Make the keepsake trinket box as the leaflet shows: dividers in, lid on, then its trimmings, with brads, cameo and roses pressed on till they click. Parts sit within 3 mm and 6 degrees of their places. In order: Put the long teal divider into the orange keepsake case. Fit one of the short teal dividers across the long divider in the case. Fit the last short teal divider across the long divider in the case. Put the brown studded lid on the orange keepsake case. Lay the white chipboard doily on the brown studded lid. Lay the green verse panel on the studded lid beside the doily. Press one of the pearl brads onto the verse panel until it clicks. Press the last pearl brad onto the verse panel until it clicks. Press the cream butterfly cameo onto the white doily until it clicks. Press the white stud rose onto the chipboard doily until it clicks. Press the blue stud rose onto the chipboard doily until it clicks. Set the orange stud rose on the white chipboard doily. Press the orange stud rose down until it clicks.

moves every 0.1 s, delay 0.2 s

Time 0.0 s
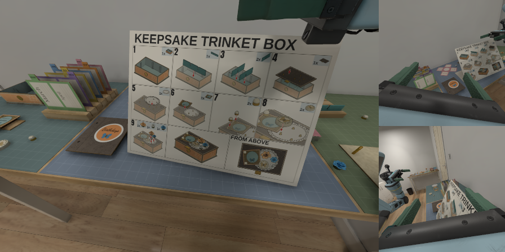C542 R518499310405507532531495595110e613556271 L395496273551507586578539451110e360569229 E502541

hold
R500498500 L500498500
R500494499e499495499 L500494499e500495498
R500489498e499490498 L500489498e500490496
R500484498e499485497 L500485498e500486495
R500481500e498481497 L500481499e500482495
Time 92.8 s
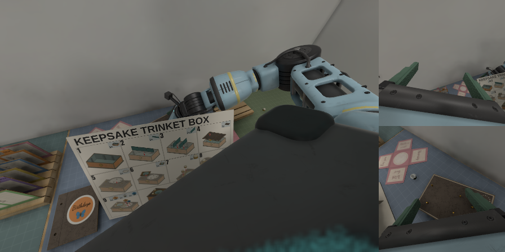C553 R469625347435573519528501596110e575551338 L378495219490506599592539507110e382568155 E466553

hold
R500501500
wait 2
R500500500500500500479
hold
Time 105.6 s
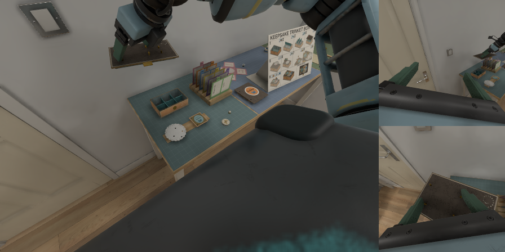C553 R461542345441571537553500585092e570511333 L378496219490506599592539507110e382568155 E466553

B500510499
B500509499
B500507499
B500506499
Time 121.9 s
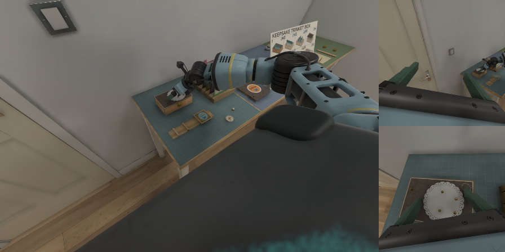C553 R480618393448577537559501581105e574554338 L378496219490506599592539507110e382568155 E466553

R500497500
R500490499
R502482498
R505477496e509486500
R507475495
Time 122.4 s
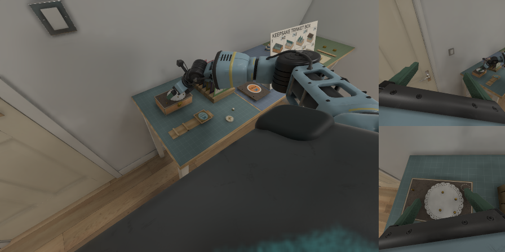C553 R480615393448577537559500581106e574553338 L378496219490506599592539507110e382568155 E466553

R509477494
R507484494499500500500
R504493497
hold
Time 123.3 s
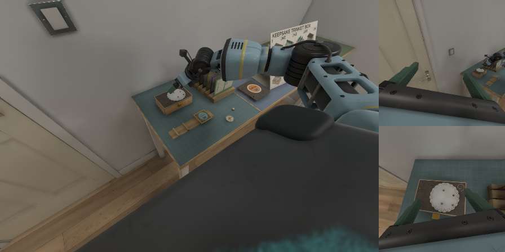C553 R484604390448577537559501581106e581547337 L378495219490506599592539507110e382568155 E466553

R528498472508507510492
R531500469507507508500
R532504468504508505497
R533510469501508501500
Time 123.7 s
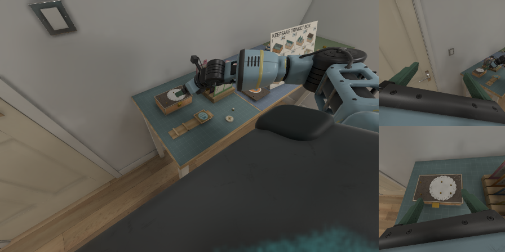C553 R494604381444567549566500575091e596550331 L378495219490506599592539507110e382568155 E466553

R533514469497508498500
R532519470494508496500
R530521472493507494500e514496489
R526520476493506494500e510495492
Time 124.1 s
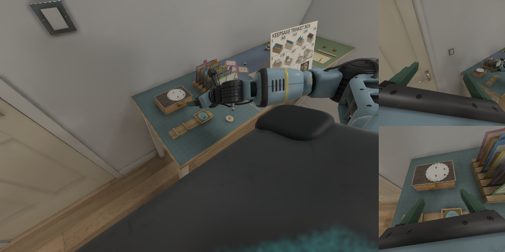C553 R509607367449565557574500567088e610551322 L378495219490506599592539507110e382568155 E466553

R520516482494504495500
R511510490
R504504496499501499500
hold
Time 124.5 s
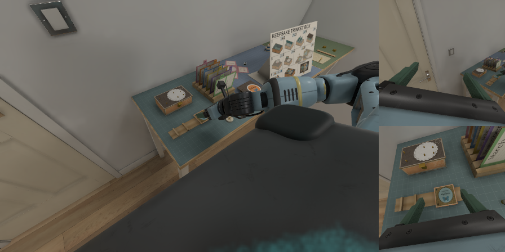C553 R520616357459573554580500560088e615550318 L378496219490506599592539507110e382568155 E466553

hold
R496505506
R492512511
R490517514
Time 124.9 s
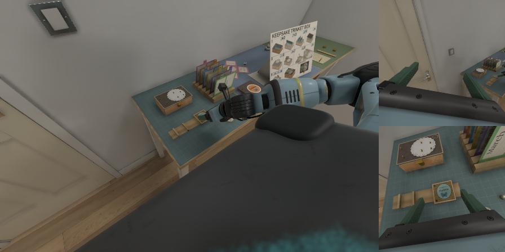C553 R521617356460574554581500559088e615550318 L378496219490506599592539507110e382568155 E466553

R491518514499500500500
R493518511
R494516508
R497512505
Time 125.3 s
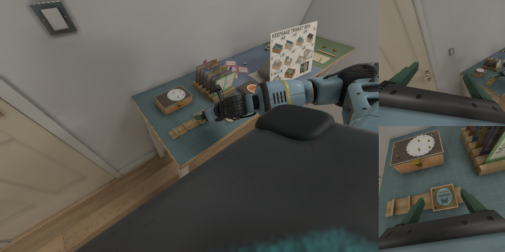C553 R517623362460575554581500559088e610553321 L378496219490506599592539507110e382568155 E466553

R499508502
hold
R500501500
hold
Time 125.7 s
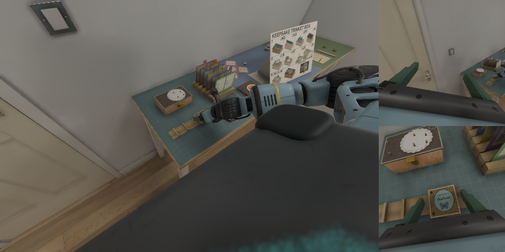C553 R516629364460575553581501559088e607556323 L378496219490506599592539507110e382568155 E466553

hold
R500500500500500500478
hold
hold
hold
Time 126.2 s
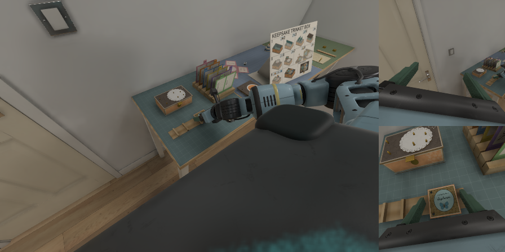C553 R516629364460575553581501559077e607556323 L378496219490506599592539507110e382568155 E466553

R500498500
R500494500
R500489500
R500485500
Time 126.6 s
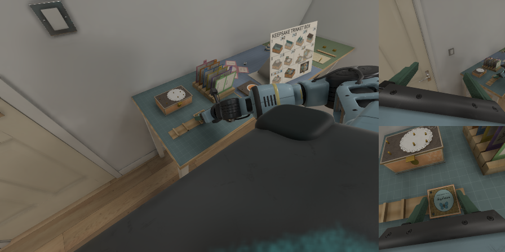C553 R516628364460575553581501559069e607556323 L378496219490506599592539507110e382568155 E466553

R500484501
R500485501
R500489500
hold
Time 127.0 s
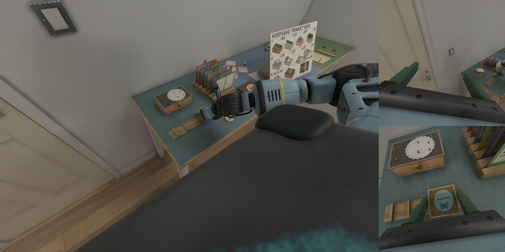C553 R516622364460575553581500559069e608554323 L378496219490506599592539507110e382568155 E466553

hold
hold
R490491505500499500500e493496506
R480482509500497500500
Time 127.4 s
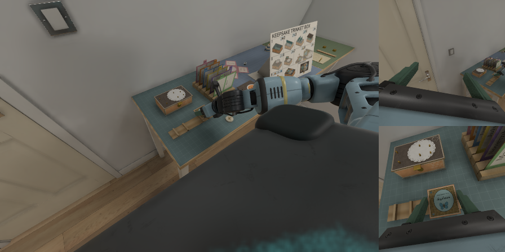C553 R516620364460575553581500559069e609553322 L378496219490506599592539507110e382568155 E466553

R472476513500495500500
R466476516500495500500
R461478519501494500500
R458485520501493500500
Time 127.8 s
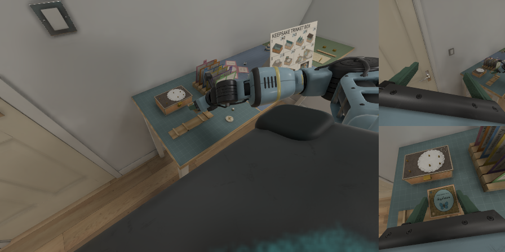C553 R506612368458575551577500563069e604552326 L378496219490506599592539507110e382568155 E466553

R456494520500493500500e462499518
R455502520500493500500e460501516
R456509520501493500500e459504513
R459513519501493501500
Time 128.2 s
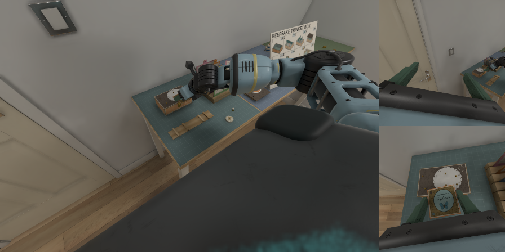C553 R488607377453575547570500571069e590551333 L378496219490506599592539507110e382568155 E466553

R465513516501494501500
R473511513501496500500
R485506507500498500500
hold
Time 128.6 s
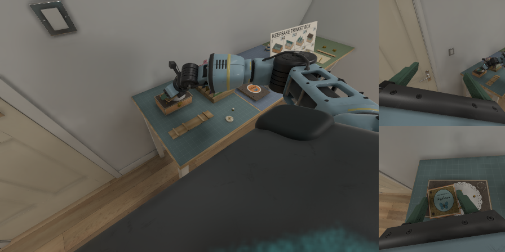C553 R471612384448574543563500577069e573554338 L378496220490506599592539507110e382568155 E466553

hold
hold
R501503500
R501505500
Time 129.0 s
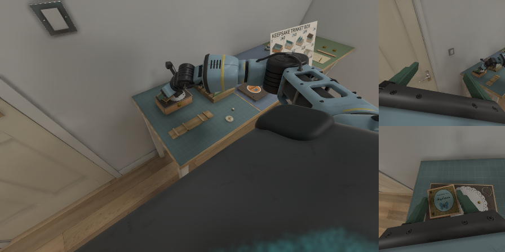C553 R468613386447574542562500578069e568555338 L378496219490506599592539507110e382568155 E466553

R501506500
R500506499
R500506499
R500506500
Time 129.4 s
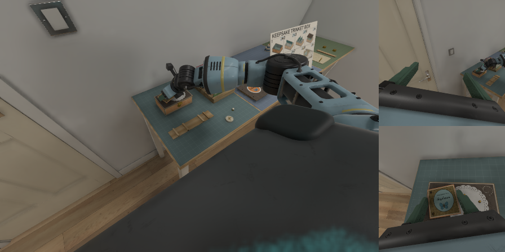C553 R469615385448574542562500578069e568556338 L378496219490506599592539507110e382568155 E466553

R500505500
R500504500
hold
hold
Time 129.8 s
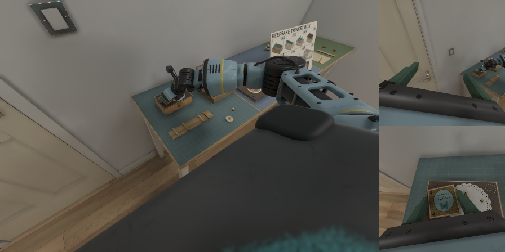C553 R468618385447574542562500578069e568557338 L378496219490506599592539507110e382568155 E466553

hold
R500500500500500500510
hold
hold
hold
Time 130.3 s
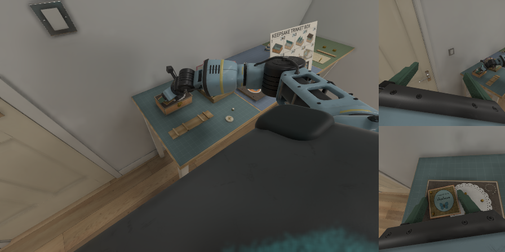C553 R468618385447574542562500578079e568557338 L378496219490506599592539507110e382568155 E466553

R501496500
R501490499
R503482498
R505477496e509486501
R507476495
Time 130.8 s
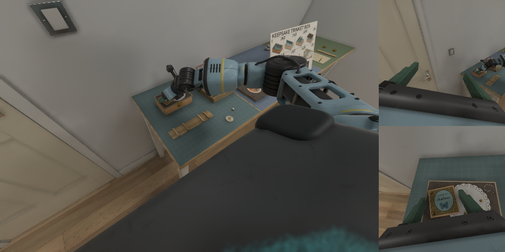C553 R469616385448574542562500578079e569556338 L378496220490506599592539507110e382568155 E466553

R508477493
R507484494
R503493497
hold
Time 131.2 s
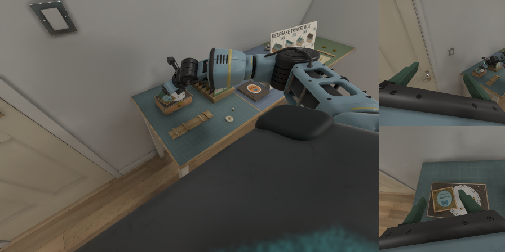C553 R472606383448574542562500578079e573551338 L378496219490506599592539507110e382568155 E466553

hold
hold
R511500499500501500500
R524501498500502500496
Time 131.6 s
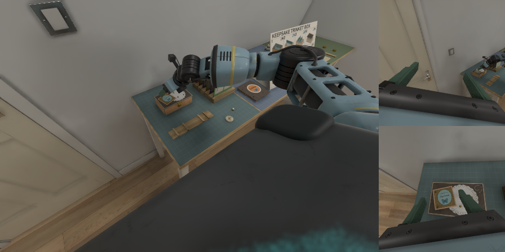C553 R473604382448574542562500578079e575550338 L378496220490506599592539507110e382568155 E466553

R533501497500503500500
R534501496500503500486
R531501496
R526501497499502500481
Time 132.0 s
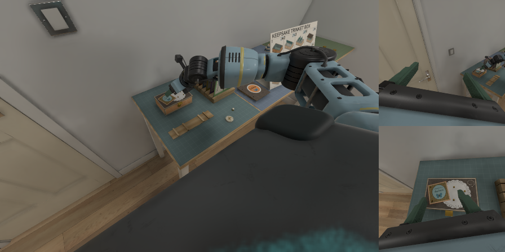C553 R481604381449574543564500576075e582550336 L378496219490506599592539507110e382568155 E466553

R520501498
R518501498500502500486
R523500498
R530500497500502499500e523492489
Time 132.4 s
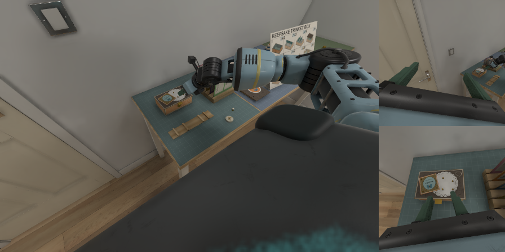C553 R493605380450574545567500574042e593550332 L378496219490506599592539507110e382568155 E466553

R536500496500503500500
R538500496500503500500
R535500496500503500500
R527500497500503500500
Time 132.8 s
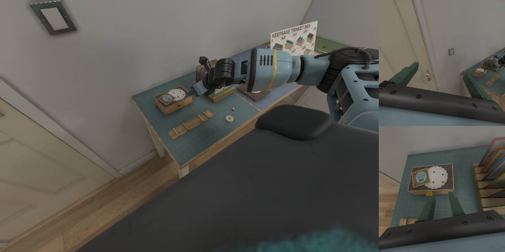C553 R505604379452574547569500572033e603547327 L378496219490506599592539507110e382568155 E466553

R515500498
hold
hold
hold
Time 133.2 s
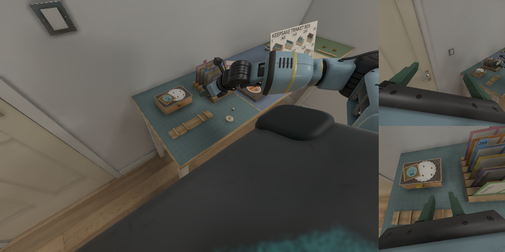C553 R517604377453574549572500569033e611546321 L378495219490506599592539507110e382568155 E466553

hold
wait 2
Re500507499
hold
R501502500e501510498
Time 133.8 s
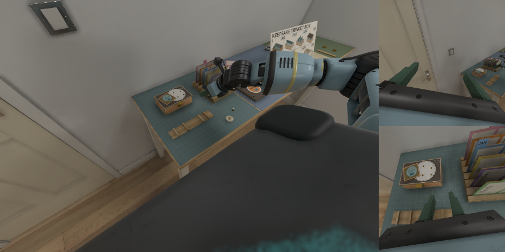C553 R517604377454574548572500569033e612546321 L378496219490506599592539507110e382568155 E466553

R500500501500500500500e501510498
R501501500e500511498
Re500510498
Re500510498
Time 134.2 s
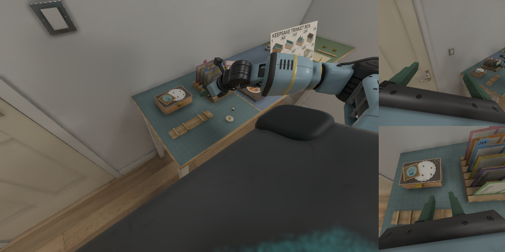C553 R517605377454574548572500569033e612550320 L378496219490506599592539507110e382568155 E466553

Re500510498
Re501511497
Re500512497
Re499513497
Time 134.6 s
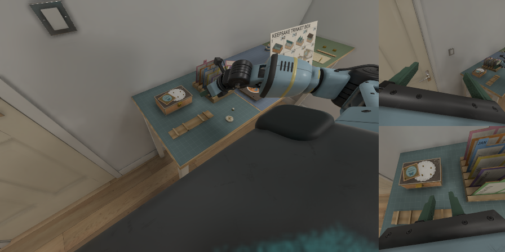C553 R517604378454574548572500569033e612555319 L378496219490506599592539507110e382568155 E466553

Re499514497
Re498515497
Re498517496
Re497519495
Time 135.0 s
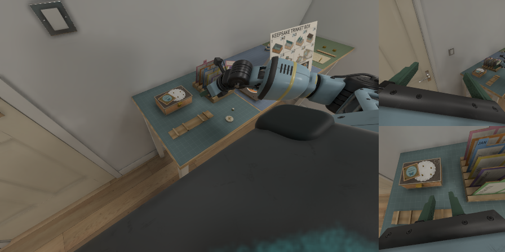C553 R517604378454574548572500569033e612560318 L378496219490506599592539507110e382568155 E466553

R500501500e496521495
Re495523494
Re493526493
Re491528492
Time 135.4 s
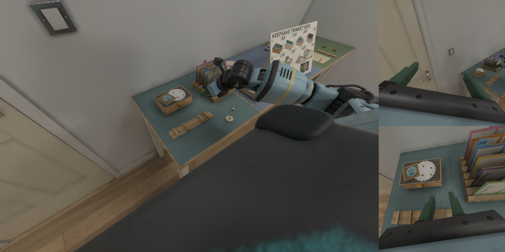C553 R517604378453574548572500569033e611568316 L378496219490506599592539507110e382568155 E466553

Re488530491
Re485530491
Re483531490
R500501500e485525492
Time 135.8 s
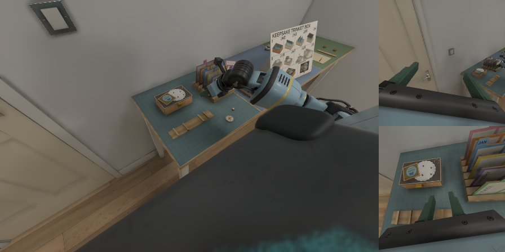C553 R517604378453574548572500570033e607580312 L378496219490506599592539507110e382568155 E466553

Re492512496
hold
hold
hold
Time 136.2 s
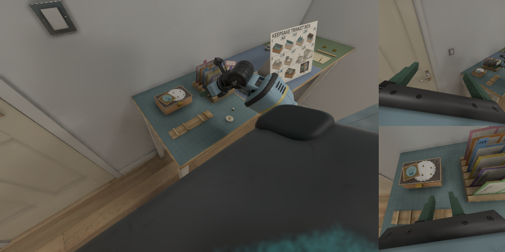C553 R517604378453574548572500570033e602590309 L378496219490506599592539507110e382568155 E466553

R511500498500501500500
R523500497500502500500
R533500496500503500500
R539501496500503500500
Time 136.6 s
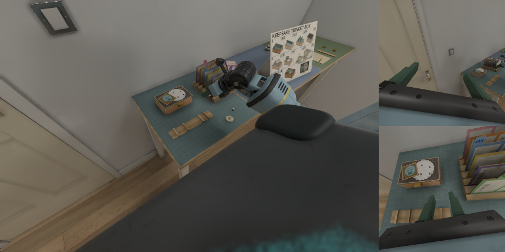C553 R520605377454574549573500569033e604590308 L378496219490506599592539507110e382568155 E466553

R541505496500503500500
R541510496500503500500e522500471
R540516496499504500500
R539521496500504500500
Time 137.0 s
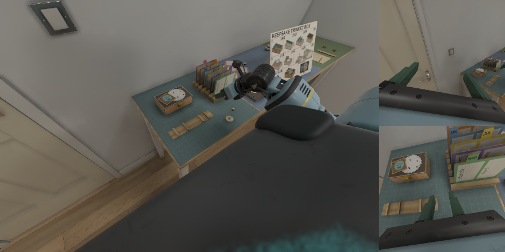C553 R537606376456574551576500565033e616585300 L378496219490506599592539507110e382568155 E466553

R537523496500503499500
R535523496500503499500
R529520497500503500500
R523516497500502500500
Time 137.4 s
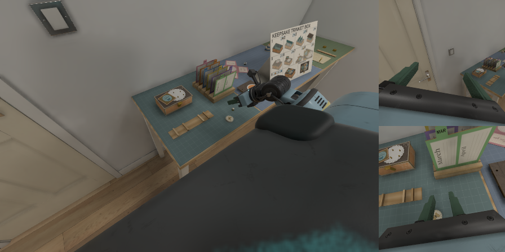C553 R554615374459574553579500562033e622588286 L378496219490506599592539507110e382568155 E466553

R513508498
R504503499
hold
hold
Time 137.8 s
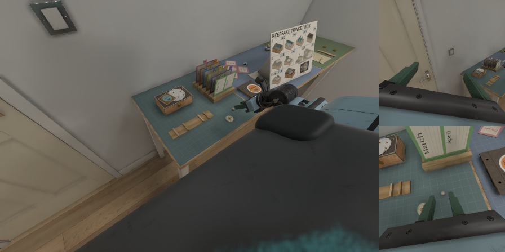C553 R562620373460574554580500560033e623590278 L378496219490506599592539507110e382568155 E466553

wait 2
R496504505
R493510509
R492514511
R493515510
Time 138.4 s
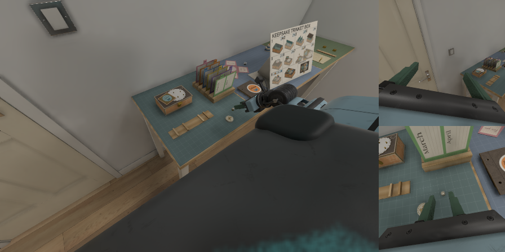C553 R561621374460574554580500560033e623590279 L378496219490506599592539507110e382568155 E466553

R494515508
R496513506
R498510503
R499506501
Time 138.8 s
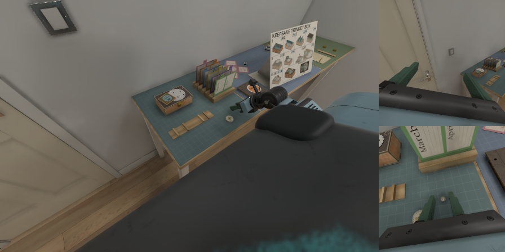C553 R558627378460574554580500560033e620592283 L378496219490506599592539507110e382568155 E466553

hold
hold
hold
R500500500500500500467
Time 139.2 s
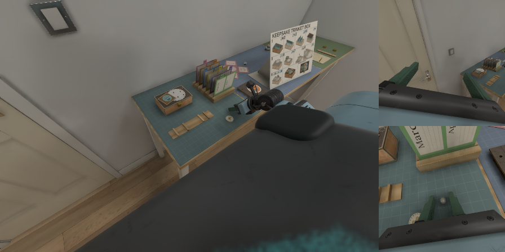C553 R557630379460574554580500560033e619593283 L378496219490506599592539507110e382568155 E466553

hold
hold
hold
hold
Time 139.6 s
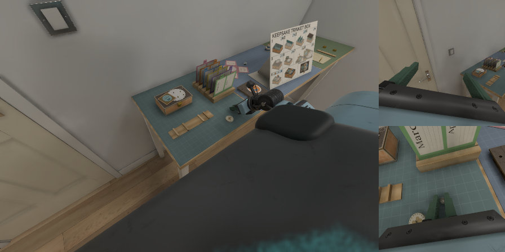C553 R557630379460574554580500560013e619593283 L378496219490506599592539507110e382568155 E466553

hold
R500498500
R500494500
R500490500
R500486500
R500484500
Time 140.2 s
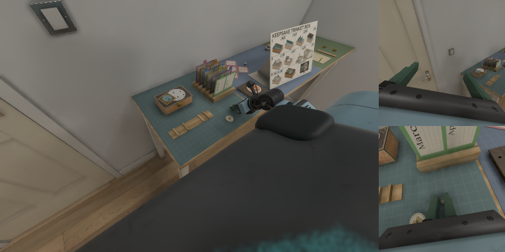C553 R557629379460574554580500560013e619592283 L378496219490506599592539507110e382568155 E466553

R500485500
R500490500
R500495500
hold
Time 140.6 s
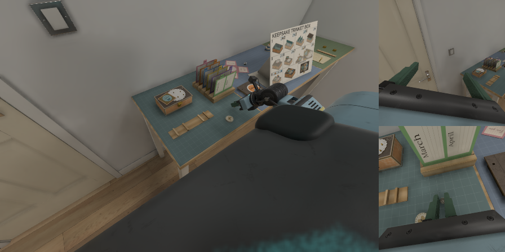C553 R557623379460574554580500560013e621590285 L378496219490506599592539507110e382568155 E466553

hold
hold
R492490501500502500500
R483479501500504500500
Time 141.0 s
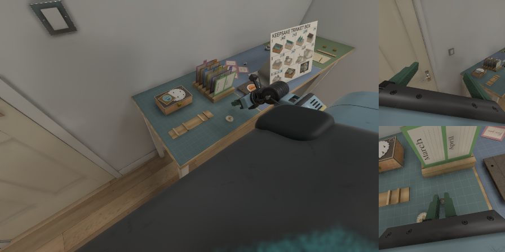C553 R557621379460574554580500560013e621590285 L378496219490506599592539507110e382568155 E466553

R475469501500506500500
R471465500500507500500
R467463500500507500500
R464465500500508500500
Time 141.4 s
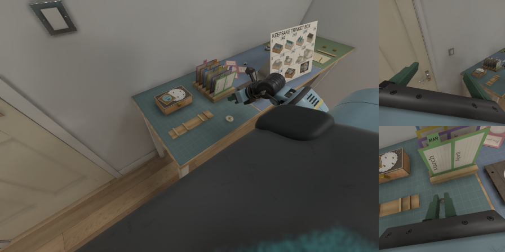C553 R549611379464574556584500554013e619589290 L378496219490506599592539507110e382568155 E466553

R461470501500509500500
R457476501499510500500
R453483500500509501500e451511533
R450488500500508501500
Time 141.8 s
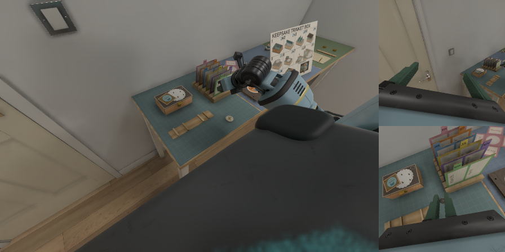C553 R533598379472575560590500543013e610586305 L378496219490506599592539507110e382568155 E466553

R448494499
R447499499501500500500e455502520
R447506499501495500500e465498515
R448511499500491500500e468500510
